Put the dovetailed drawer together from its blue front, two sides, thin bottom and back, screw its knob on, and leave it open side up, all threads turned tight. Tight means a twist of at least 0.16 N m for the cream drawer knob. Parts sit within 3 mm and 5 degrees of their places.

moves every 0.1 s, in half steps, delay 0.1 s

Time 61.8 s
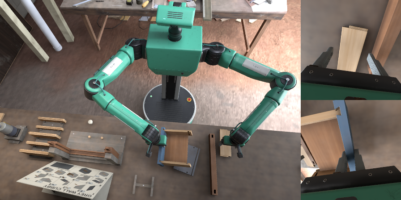C561 R504777323527596497405527512018e415702379 L609806329499600500401499514089e668721395

L496496505
hold
hold
L497512503
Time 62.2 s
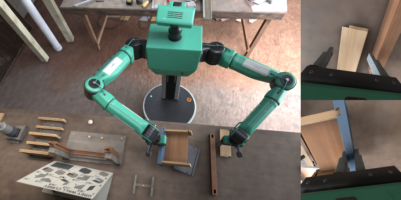C561 R504777323527596497405527512018e415702379 L609807329500600500401500514089e668721395

L498526506500502500500
L498536506e490506484
L499536504
L499528502
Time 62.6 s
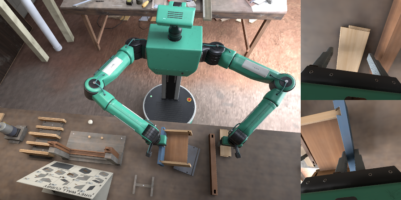C561 R504777323527596497405527512018e415702379 L609813330500600500401500515089e667722394

L497520503
hold
hold
L499496502500500500460
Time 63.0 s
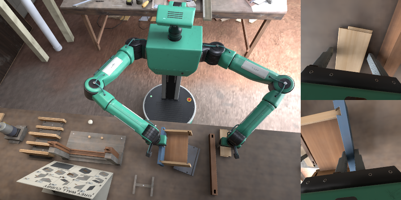C561 R504777323527596497405527512018e415702379 L609817330500600500401500515089e666724392

L499498502500500500460
L499498502500500500460
L500498503500500500460
L500498503500500500490
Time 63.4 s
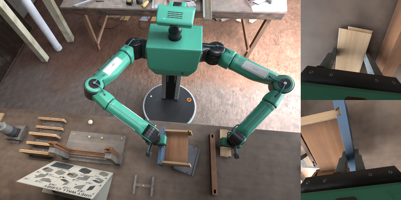C561 R504777323527596497405527512018e415702379 L609817330500600500401500515069e666724392

L500498503500500500490
L497498503500500500490
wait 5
R504494529500520497500 L496456502503500503500
R510494557498540499500 L487416500506504508500
R510492576498548499500 L467392496512508517500
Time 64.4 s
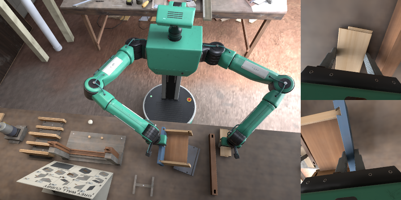C561 R504777325527596495405528517018e415701380 L608814330499600501401499515069e667723393

R512492577500548497500 L445390491518512528500
R511494569501546496500 L426394483522514533500e472476464
R510498554500540497500e512464507 L417400479522516536500
R505496532500524497500 L410404478522516539500
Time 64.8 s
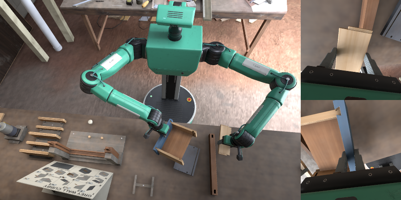C561 R507776340524596485418528549018e413692383 L598792327481597513405479521069e665718391

R501494514 L407406481521516541500
L404412481520516542500
L398412479520514545500
L397416481520514545500
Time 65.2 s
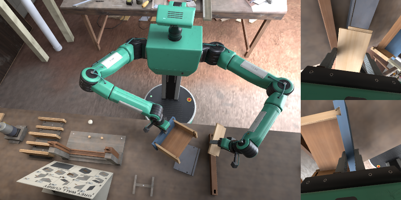C561 R508777344523596483424528558018e414688384 L579772322457585532418449527069e656716380

L396418482519514546500
L393424482518512548500
L387430483518510551500
L382444489518508554500
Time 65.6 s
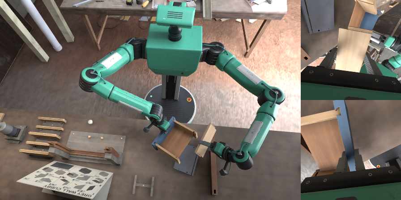C561 R508777344523596483423528558018e414688384 L557755317436560548444421524069e643720369

L385466499518508551500e425552462
L403508514512504539500e445554476
L433540525506502521500e469550490
L465536523504500508500e484532495
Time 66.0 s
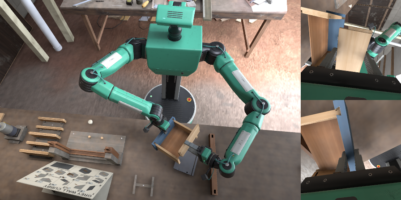C561 R507777344523596483423528558018e414688384 L533749316423529557476404517069e629730361

hold
hold
hold
hold
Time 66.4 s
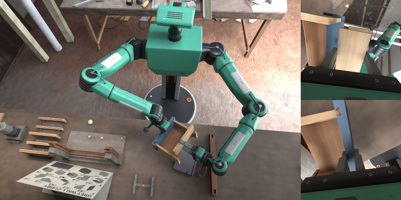C561 R507777344523596483423528558018e414688384 L529753318422525558480403515069e628734361

hold
L500500503
R503494503
hold
R500496503
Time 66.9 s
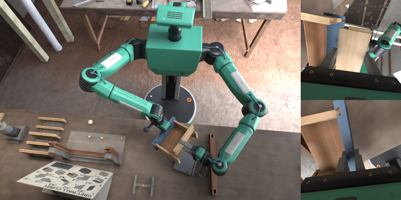C561 R508777344523596483423528558018e414688384 L529754318422526558479403515069e628734361

hold
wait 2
L503504500504500498500
L504510495508500494500
L504516495507500495500
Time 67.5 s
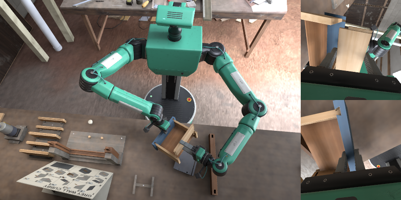C561 R508777344523596483423528558018e414688384 L530755318423525558478403513069e628734361

L504516498
L503512500
L498506499
L496502499
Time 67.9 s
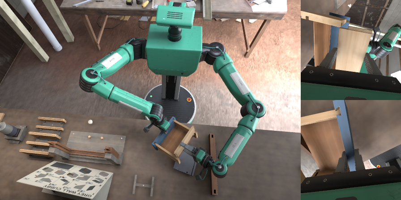C561 R508777344523596483423528558018e414688384 L531758317423525559477403511069e626735361

L496500499
L500502500496500502500
L503504503493500505500
L505506504495500503500
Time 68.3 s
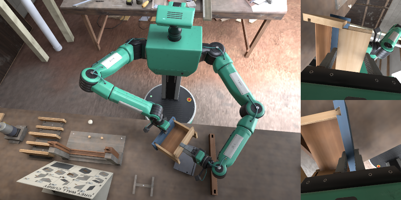C561 R508777344523596483424528558018e414688384 L530759316423526558478403513069e625736360

L503506505497502503500
hold
L499500502
hold
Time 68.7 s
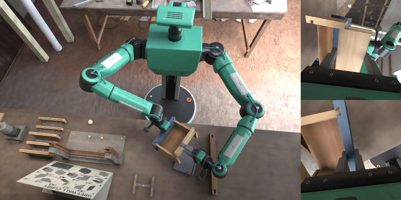C561 R508777344523596483423528558018e414688384 L531760316423525559480403515069e626737361

hold
L500500503498498499500
L500504503
L502506504
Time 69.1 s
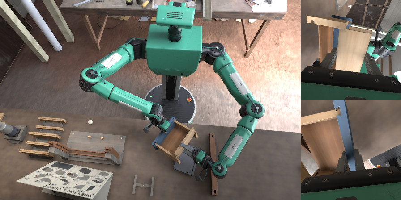C561 R508777344523596483424528558018e414688384 L531761316423526558479403515069e626737361

L500508503
L502510501
L502510501
L502506501
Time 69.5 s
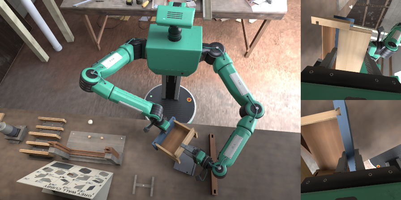C561 R508777344523596484423528558018e414688384 L531763316423526558479403515069e626738361

hold
hold
L502510501
L506522499
L507532498
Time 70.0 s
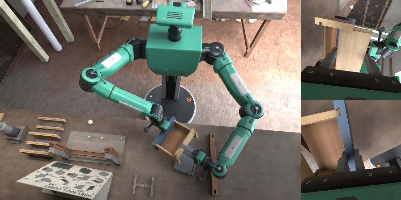C561 R508777344523596483423528558018e414688384 L532765316423526558479403515069e626739361

L507534498
L507530498
L504522498
L503516500
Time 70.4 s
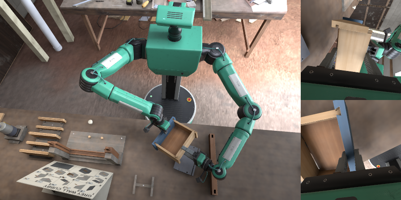C561 R508777344523596483423528558018e414688384 L533772315423526558479403515069e625742361

L502512501
L502506501500500500500
hold
hold
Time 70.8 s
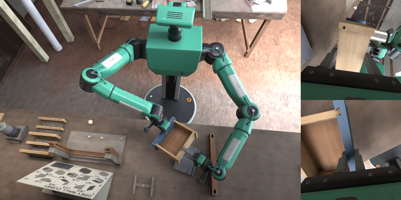C561 R508777344522596484423527558018e415688384 L534775314423525558480403515069e624744361

hold
L500498503498500499517
hold
hold
